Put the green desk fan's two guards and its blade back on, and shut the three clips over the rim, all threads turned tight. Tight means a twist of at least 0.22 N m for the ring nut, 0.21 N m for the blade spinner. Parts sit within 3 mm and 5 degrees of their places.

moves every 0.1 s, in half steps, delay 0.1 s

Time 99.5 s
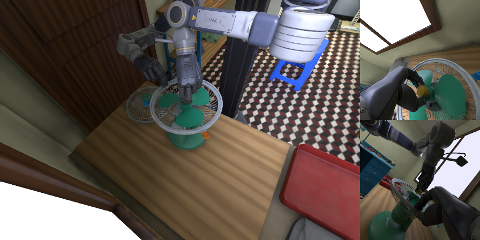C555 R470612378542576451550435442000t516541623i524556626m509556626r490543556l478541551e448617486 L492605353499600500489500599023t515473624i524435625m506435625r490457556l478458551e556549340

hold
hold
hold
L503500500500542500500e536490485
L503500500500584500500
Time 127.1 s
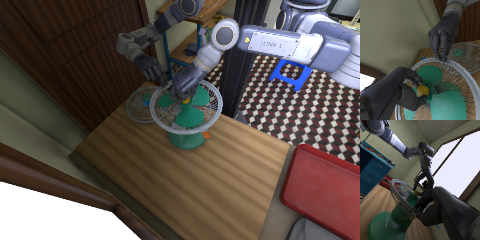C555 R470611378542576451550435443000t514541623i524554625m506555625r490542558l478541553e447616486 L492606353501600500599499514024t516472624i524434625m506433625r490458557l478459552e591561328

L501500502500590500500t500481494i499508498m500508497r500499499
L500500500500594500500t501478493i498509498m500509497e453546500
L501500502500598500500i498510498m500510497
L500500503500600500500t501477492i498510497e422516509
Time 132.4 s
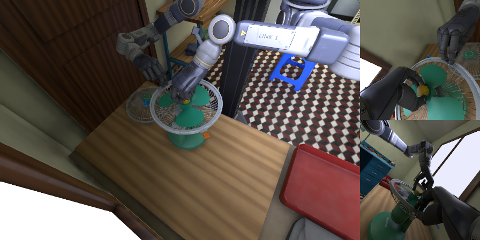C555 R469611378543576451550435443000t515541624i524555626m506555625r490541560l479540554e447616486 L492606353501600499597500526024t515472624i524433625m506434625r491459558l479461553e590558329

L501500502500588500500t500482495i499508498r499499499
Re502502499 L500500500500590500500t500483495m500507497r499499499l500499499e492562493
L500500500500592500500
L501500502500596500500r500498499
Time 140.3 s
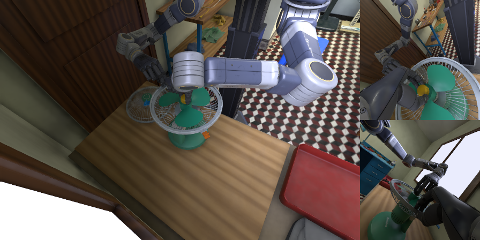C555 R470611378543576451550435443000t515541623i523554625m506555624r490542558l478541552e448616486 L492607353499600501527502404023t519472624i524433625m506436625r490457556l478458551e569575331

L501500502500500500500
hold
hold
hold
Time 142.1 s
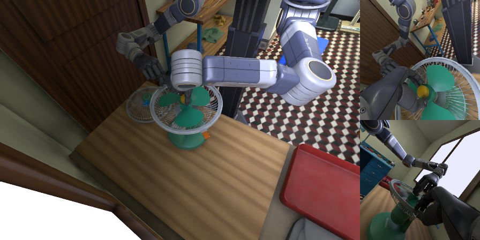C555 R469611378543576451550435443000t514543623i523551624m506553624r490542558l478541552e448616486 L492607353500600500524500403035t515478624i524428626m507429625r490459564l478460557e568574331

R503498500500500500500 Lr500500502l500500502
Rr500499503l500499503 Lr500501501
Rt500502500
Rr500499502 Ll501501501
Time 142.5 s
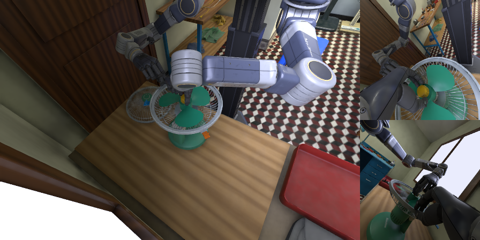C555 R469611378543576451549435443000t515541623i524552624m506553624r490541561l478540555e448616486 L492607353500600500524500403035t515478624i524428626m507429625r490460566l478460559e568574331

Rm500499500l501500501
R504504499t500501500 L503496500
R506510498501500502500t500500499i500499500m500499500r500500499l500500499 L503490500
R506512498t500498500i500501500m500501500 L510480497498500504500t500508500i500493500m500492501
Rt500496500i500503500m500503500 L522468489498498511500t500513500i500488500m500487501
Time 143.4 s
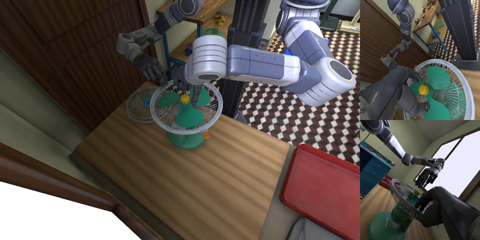C555 R470612378542576451550435442010t515535624i525560625m506560624r490541561l478540555e448617486 L501597346483599497528502404059t515490624i524417626m507416626r490460566l479461560e587575328

R494484512t500494501i499506500m500507501r500499503l501499503 L590486430496492538500
R488474517t501497501m500501501r500500502 L587492427494492539500
R481472524504502502500t501492500i499505500m500505500r500500502l500500501 L585502423493492540500e596566535
R473482530509506506500t500484500i500514501m500513500 L583510420491490544500e585568543
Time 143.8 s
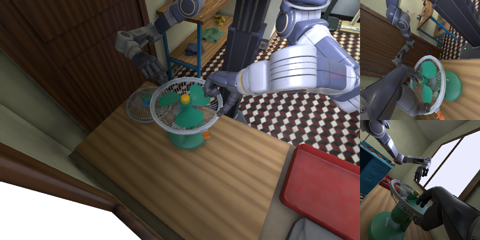C555 R468609380542576451550435442027t515527625i524569625m506569625r490540564l479539559e447616487 L517594332458591493531507405060t515491624i524416626m507416626r490460566l479461560e606584330

R465500534514512512500t500479500i500519501m500519500 L581516421490490547500e571574551
R459528538522520516500i500514500m500514500 L581522424490490547500e554576555
R453552540529526518500 L575524431488490544500e537570552
R450570537532528519500e505466544 L567524442487492540500e523560548
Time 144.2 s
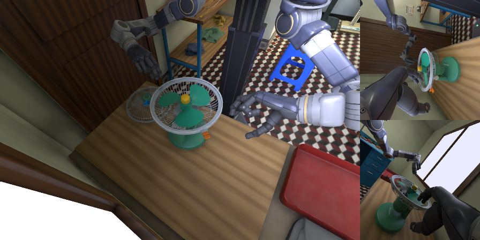C555 R459612389529586458548449428066t515507625i524587626m506587625r490540566l478539559e448608498 L536597312427566482535513407060t515491624i524416626m507416626r490460566l479461560e624604344

R450582533534530519500e502462536 L552520459490492533500e512546536
R452586529539532518500 L532512476492494523500e505530524
R456582525540530517500 L517506490495498514500
R460570520536528515500 L506502498
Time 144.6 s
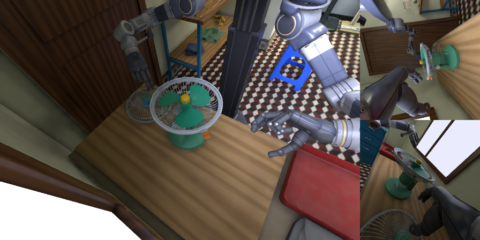C555 R447630396509598480533478408069t515505625i524588625m506588625r490540566l478539559e447599503 L545600304416547474537515408060t515491624i524416626m507416626r490460566l479461560e626612351

R470552513528522511500
R482532509519516506500
R492516506511510504500
hold
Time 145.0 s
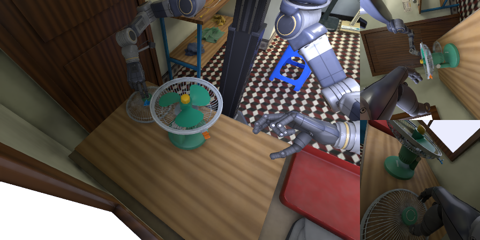C555 R440641399501600499520498402069t515505625i524588625m506588625r490540566l478539559e443595501 L545600303415546474537515408060t515491624i524416626m507416626r490460566l479461560e626612351

hold
hold
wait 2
R503500500 L500498503
R504500499502500499500 L497498502
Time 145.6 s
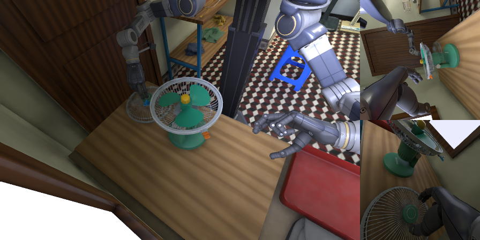C555 R440641399500600499519499402069t515505625i524588625m506588625r490540566l478539559e443595501 L545600303415546474537515408060t515491624i524416626m507416626r490460566l479461560e626612351

hold
L501500502
hold
hold
R501506502
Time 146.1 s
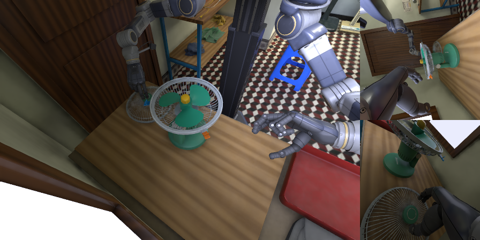C555 R441641399500600500519500402069t515505625i524588625m506588625r490540566l478539559e443594501 L545600303415546474537515408060t515491624i524416626m507416626r490460566l479461560e626612351

R500514503
R501524504
R501532504498500501500e507512502
R501534502
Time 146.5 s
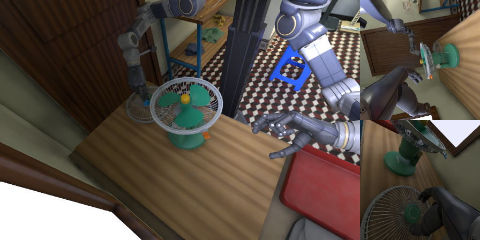C555 R441646399500600500519500402069t515505625i524588625m506588625r490540566l478539559e444597501 L545600303415546474537515408060t515491624i524416626m507416626r490460566l479461560e626612351

R501532502
R500522503
R500512503
hold
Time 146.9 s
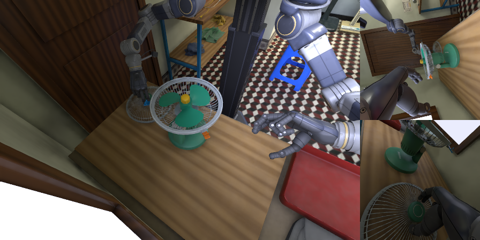C555 R441651400500600500519500402069t515505625i524588625m506588625r490540566l478539559e445599501 L545600303415546474537515408060t515491624i524416626m507416626r490460566l479461560e626612351

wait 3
Rt500504500i500496500m500496500
R501500502t500512500i500488500m500488500
Ri500488500m500488500
Rt500511500i500489500m500489500
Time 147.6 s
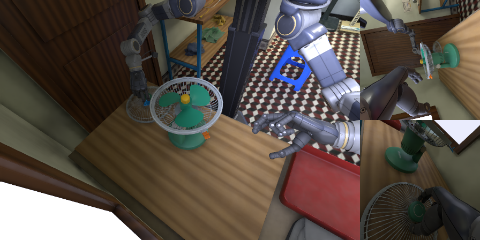C555 R441652399500600499519499402055t515512625i524581625m506582625r490540566l478539559e445600501 L545600303415546474537515408060t515491624i524416626m507416626r490460566l479461560e626612351

R501500502t500498500i500501500m500495500
Rt501508499i499496499m500496499r500500499
Rt501520496i499491498m500492497r500500497l501500497
Rt502530493i499486497m500488496
Ri499487498r500500497
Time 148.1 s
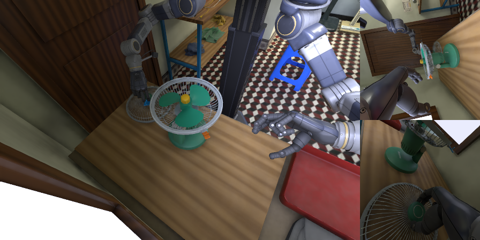C555 R441652399500600499519500402047t515515624i524577625m506577625r490540564l479539558e445600501 L545600303415546474537515408060t515491624i524416626m507416626r490460566l479461560e626612351

Rt502530493i499484497m499485496r500500497l501501498
Rt502529493l501501498
Rr500500497l501501498
Rr500501497l500500498
hold
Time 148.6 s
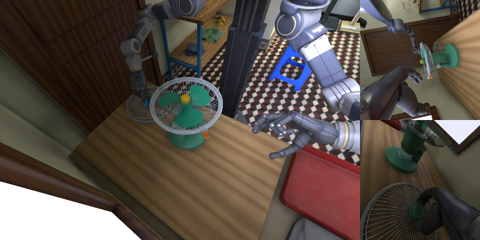C555 R441652399500600500519500402046t515515624i524576625m506576625r490540560l479540554e445600501 L545600303415546474537515408060t515491624i524416626m507416626r490460566l479461560e626612351

Rr500501498l500500498
hold
hold
R501494502r499501499l500501499
R501484502
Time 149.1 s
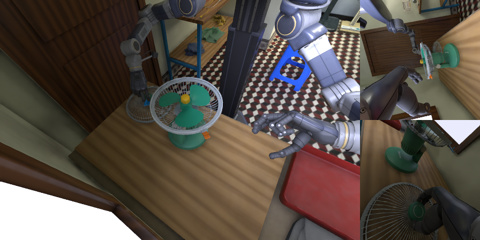C555 R441651400500600500519500402046t515515624i524576625m506576625r490541557l479540552e445599501 L545600303415546474537515408060t515491624i524416626m507416626r490460566l479461560e626612351

R501464502
R500444503m500486497r500501499l500501499
R498426504e486460501
R498414507e484452502
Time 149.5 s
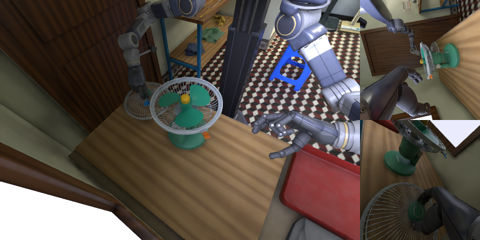C555 R440640400500600499519500402046t515515624i524576625m506577625r490542556l478542551e443594502 L545600303415546474537515408060t515491624i524416626m507416626r490460566l479461560e626612351

R494408509e486454501
R494406509t502528494i498486498r500501500e486452498
R494406509e488452501
R496406508t502527494m500487496e489452498
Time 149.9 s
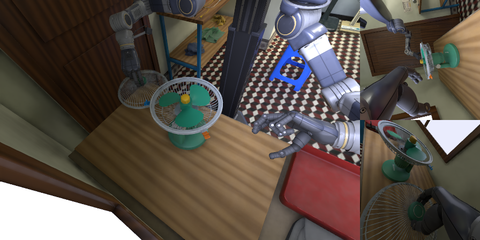C555 R439622401500600499519500402046t515515624i524576625m506577625r490543556l478542551e441586502 L545600303415546474537515408060t515491624i524416626m507416626r490460566l479461560e626612351

R499406506t502526494e487452490
R506408501t502525495i498487498m500488497e486452485
R516412491e483448478 L501498502
R527420480t502524495e483448470
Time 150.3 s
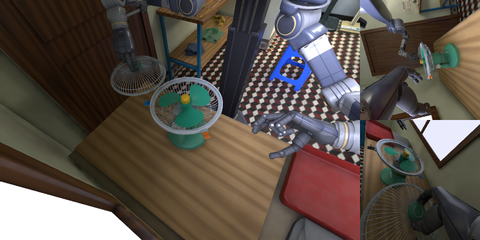C555 R440600401500600500519500402047t515515624i524577626m506577625r490543556l478542551e438572500 L545600303415546474537515408060t515491624i524416626m507416626r490460566l479461560e626612351

R542432466e480446457
R552444456e481446454
R560458447t502525495e481450444
R565470443e477470430
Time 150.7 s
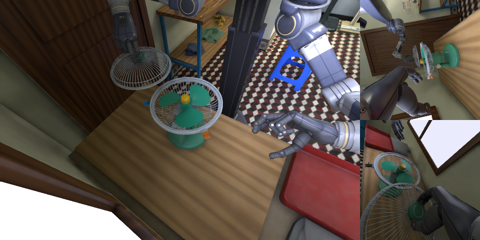C555 R451587392500600500519500402047t515515624i523577626m506577626r490543556l478542551e434561490 L545600303415546474537515408060t515491624i524416626m507416626r490460566l479461560e626612351

R567478439e471502412
R569482438e474510402
R569488438e481508399
R570492440e489512396
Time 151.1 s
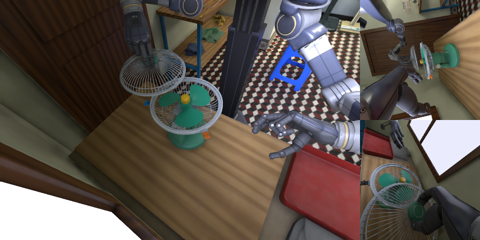C555 R466584377500600500519500402047t515515624i523577626m506577626r490543556l478542551e429561469 L545600303415546474537515408060t515491624i524416626m507416626r490460566l479461560e626612351

R570496440e497508397
R570498440
R568502441
R567506442
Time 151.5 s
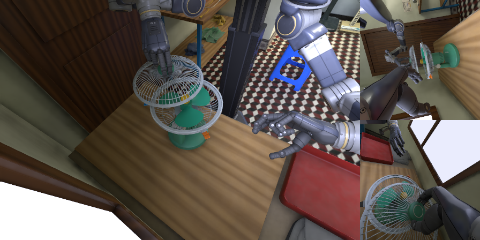C555 R481584364500600500519500402047t515515624i523577626m506577626r490543556l478542551e430559447 L545600303415546474537515408060t515491624i524416626m507416626r490460566l479461560e626612351

R559518448e519488433
R547528460e516496451
R529534476e510508467
R516536488e504514482
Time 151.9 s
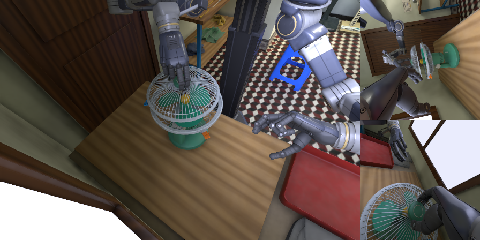C555 R492590354500600500519500402047t515515624i523577626m506577626r490543556l478542551e434558435 L545600303415546474537515408060t515491624i524416626m507416626r490460566l479461560e626612351

R506528498t501525494m500487496
R501516502
hold
Rt501527494i499485497
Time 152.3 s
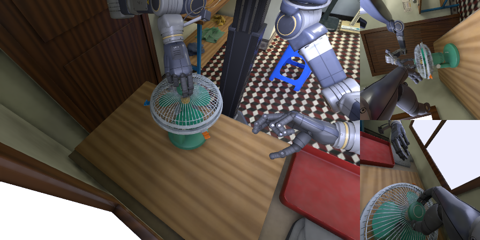C555 R493594353500600500519500402047t515515624i523576626m506577625r490543556l478542551e434560434 L545600303415546474537515408060t515491624i524416626m507416626r490460566l479461560e626612351

Rt501529494m500486496
hold
Rt502528494
hold
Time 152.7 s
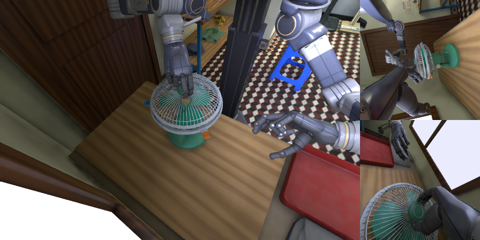C555 R492594353500600500519500402046t514515624i524576625m507576625r490543556l478542551e434560434 L545600303415546474537515408060t515491624i524416626m507416626r490460566l479461560e626612351

R498498504t503526494i498487497m500487496
R496498505
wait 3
Rt502528494
R501502502
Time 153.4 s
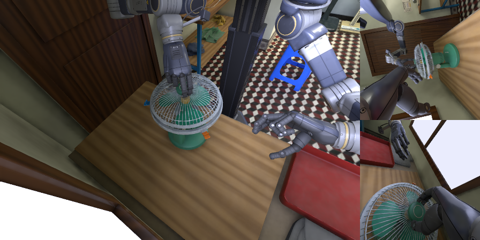C555 R492594353500600500519500402047t515515624i524576625m507576625r490543556l478542551e434560435 L545600303415546474537515408060t515491624i524416626m507416626r490460566l479461560e626612351

R501506502499500498500
R501508502
R500510503
R501512502
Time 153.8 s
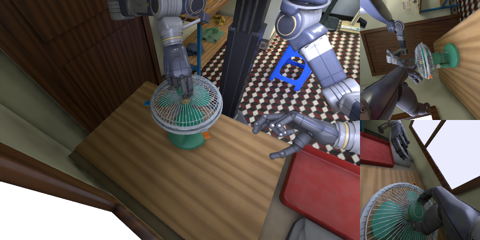C555 R492596353500600499519499402047t515515624i524576625m507576625r490543556l478542551e433561435 L545600303415546474537515408060t515491624i524416626m507416626r490460566l479461560e626612351

R501512502
R500510503
R500506503
R500502503
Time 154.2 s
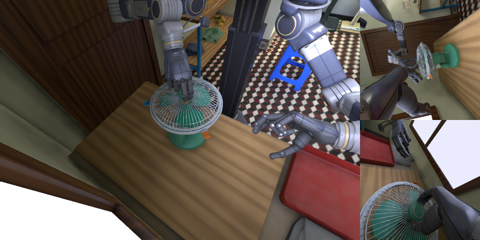C555 R492599353500600499519499402047t515515624i524576625m507576625r490543556l478542551e433563435 L545600303415546474537515408060t515491624i524416626m507416626r490460566l479461560e626612351

R501500504
hold
R500500503
hold
Rt503527494m499487496 Li500499500
Lt516491501i501490499m500496500r500500501
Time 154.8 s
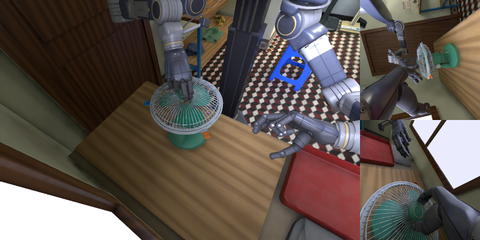C555 R492599353500600499519499402047t515515624i524576625m507576625r490543556l478542551e433563435 L545600303415546474537515408060t515491624i524416626m507416626r490460566l479461560e626612351

Lt542471494i501472493m500484501r499500516l500500505
Lt554447479i502452480m499459496r496474548l496492529
Lt539431461i502454475m498445484r491423547l488458544
Lt497428453i501474483m498455480r493402518l478425525
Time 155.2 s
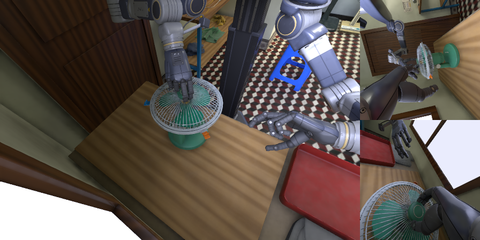C555 R492599353500600499519499402047t515515624i524576625m506576625r490543556l478542551e433563435 L545600303415546474537515408058t565455614i526378614m506387626r489452601l480459578e626612351

Lt484453467i500490492m499476484r496424489l483425497
Lt488481486i500494494m499490491r500466482l494464489
Lt497497498i501500500m500502502r500490492l500490492
Lt498508510i502510509m500549520r501521512l501504503
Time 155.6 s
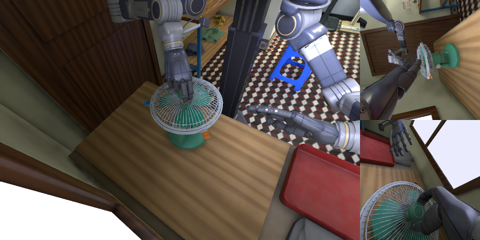C555 R492599353500600499519499402047t515515624i524576625m506576625r490543556l478542551e433563435 L545600303415546474537515408029t559399576i526358599m504352607r482360603l459386593e626612351

Lt489514516i502525519m500597500r505577512l508542511
Lt479520516i502527518m501597459r507601474l517575489
Lt479517512m502559442r506574445l517570460
Lt485509503m501516460r503528445l515534454
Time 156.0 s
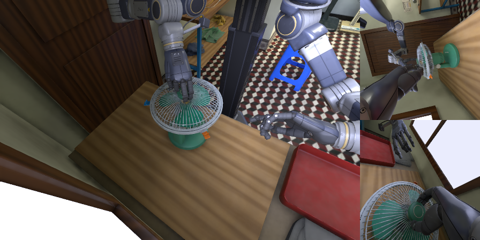C555 R492599353500600499519499402047t515515624i524576625m506576625r490543556l478542551e433563435 L545600303415546474537515408000t540417594i529386619m506459582r489461586l473458585e626612351

Li500504502
Lt498502499m500500493l499500490
L499500506m500499495l499499497
Rt503528494i498486498 L496502515r500500499l500499497
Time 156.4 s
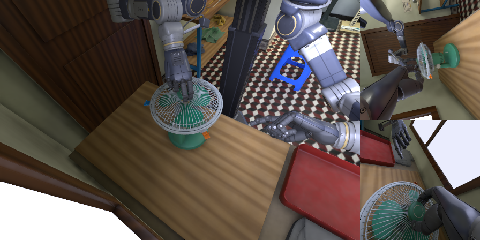C555 R492599353500600499519499402047t515515624i524576625m506576625r490543556l478542551e433563435 L545600303415546474537515408000t533421594i529390621m505461566r490463560l478463557e626612351

L493506528
L489516551t499500500
L484526575
L483534593e504554562
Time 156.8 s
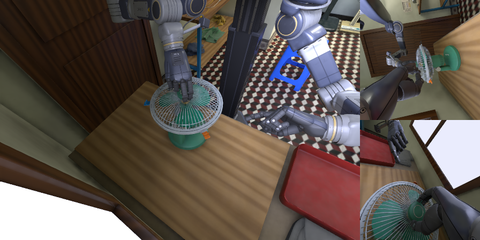C555 R492599353500600499519499402047t515515624i523576625m506576625r490543556l478542551e433563435 L543604314415546474537515408000t533422594i529390621m505460564r490463559l478462555e626619358

L483540603e501558574
L483542610e490562583
L483540610e477562590
L480536610e465556594
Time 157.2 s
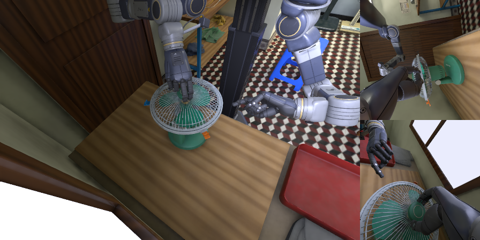C555 R492599353500600499519499402047t516515624i523576625m506576625r490543556l478542551e433563435 L539613337415546473537515408000t532422594i529390621m505460564r490463559l478462555e624633377

L478532607502502499500
Rt501527494i499486497 L475524596
L474518585
L475514574
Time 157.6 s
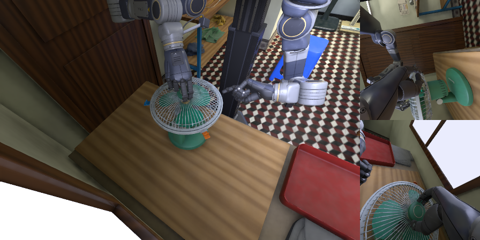C555 R492599353500600499519499402047t515515624i523576625m506576625r490543556l478542551e433563435 L533619358415546474537515408000t532422594i529390621m505460564r490463559l478462555e609644398

L480508553
L482502536e380506547
L482502533e402496543
L483504538e450492543
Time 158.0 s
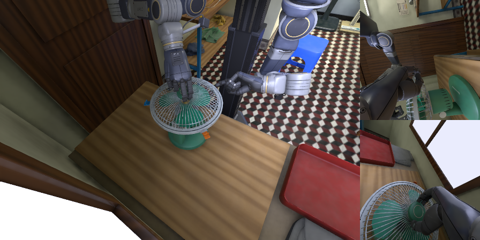C555 R492599353500600499519499402046t515515624i524576625m506576625r490543556l478542551e433563435 L529620367415546474537515408000t532422594i529390621m505460564r490463559l478462555e583646411

L486504535e480494540
L483504530e492494533
L471502524e504496525
L464500509
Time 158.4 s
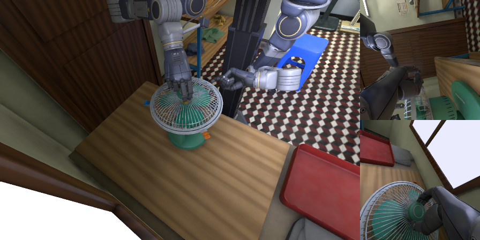C555 R492599353500600499519499402046t515515624i524576625m506576625r490543556l478542551e433563435 L525621373415546474536515408000t532422594i529390621m505460564r490463559l478462555e580645418

L469500488
L479500478
L487496480
L495488486
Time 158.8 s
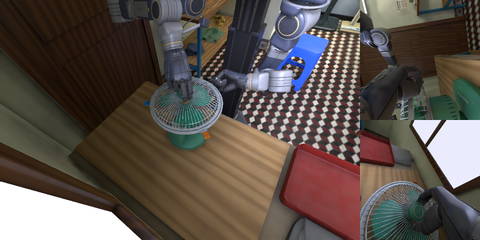C555 R492599353500600499519499402046t515515624i524576625m506576625r490543556l478542551e433563435 L518621370415547474536515408000t532422594i529390621m505460564r490463559l478462555e588646411

L498482494
L500478500
L502472499
L503470498
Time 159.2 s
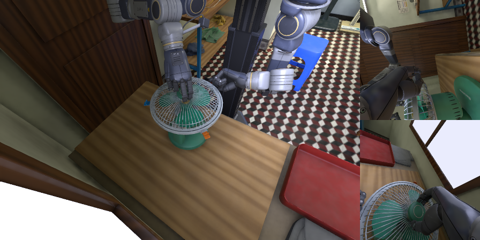C555 R492599353500600499519499402046t515515624i524576625m506576625r490543556l478542551e433563435 L518616369415546474536515408000t532422594i530390621m505460564r490463559l478462555e596647402

L504474495i498500500
L501476494i498500500
L498478494
L497482492
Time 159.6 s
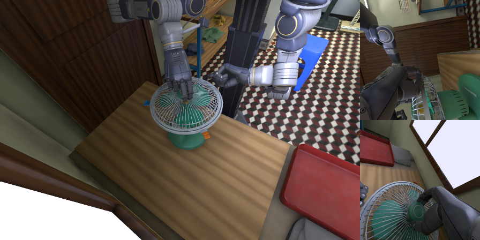C555 R492599353500600499519499402046t515515624i524576625m506576625r490543556l478542551e433563435 L518612368415547474536515408000t532422594i529390621m505460564r490463559l478462555e602645393

L496488491i498501500
L497494492
L498496494i499501501
L503496500
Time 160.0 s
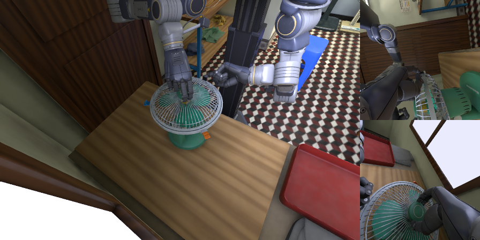C555 R492599353500600499519499402046t515515624i524576625m506576625r490543556l478542551e433563435 L517609366415547475536515408000t532422594i530387620m505460564r490463559l478462555e605643386

L507496510i498504502
L512494519i498503501e500504517
L516494525
L516494525
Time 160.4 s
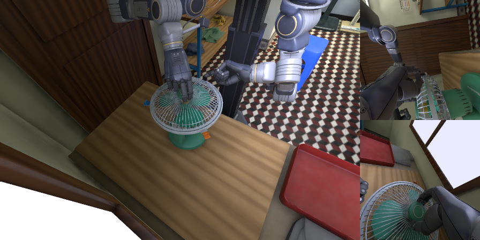C555 R492599353500600499519499402046t515515624i524576625m506576625r490543556l478542551e433563435 L519608368415546474536515408000t532422594i528391622m505460564r490463559l478462555e605644388

L513496518i501500500
L507498510
hold
hold
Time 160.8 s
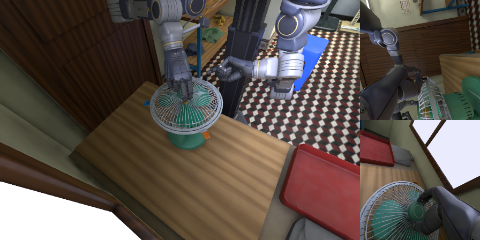C555 R492599353500600499519499402046t515515624i524576625m506576625r490543556l478542551e433563435 L521608371415546474536515408000t532422594i529390622m505460564r490463559l478462555e603645392

L504500505502500499500
L508498507503500498500
L514494499514498495500
L521492484526494491500
L526490455539492486500
